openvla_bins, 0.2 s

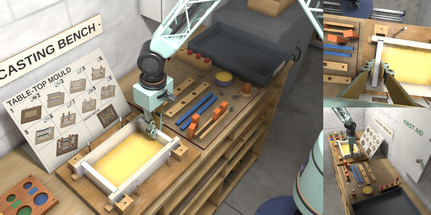R -27 87 1214, 0 72 70, -66 52 -53, 17. Camera 996, 0 -72 -70

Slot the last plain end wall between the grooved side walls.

128 128 128 128 128 128 15
